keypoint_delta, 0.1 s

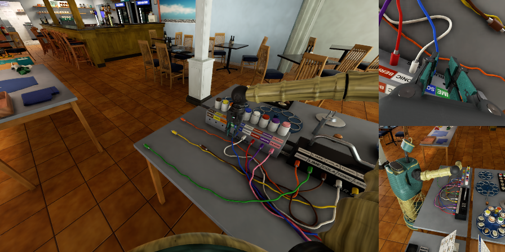R 241 518 596, 0 100 0, -85 0 53, 26. Base. Camera 1426, 0 62 78, 100 0 0

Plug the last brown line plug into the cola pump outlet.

R483499494503500505496500492 B500500500
